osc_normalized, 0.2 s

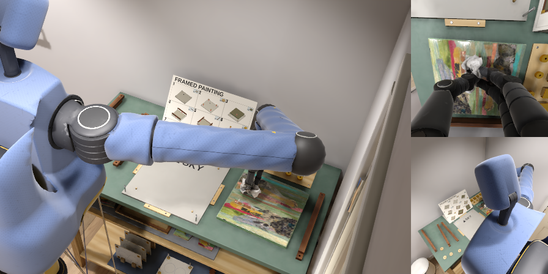R 593 -572 115, -1 0 -100, 100 -4 -1, 0, tips 0 -10 177, 15 4 179, -15 5 179. Base. Camera -647 -852 1571, 66 27 -70, 42 -91 5

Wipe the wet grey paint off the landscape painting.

[0.019, 0.058, -0.051, 0.000, 0.000, 0.000, 1.00, 0.000, 0.000, 0.000, 0.000, 0.000, 0.000, 0.000, 0.000, 0.000, 0.000, 0.000, 0.000]
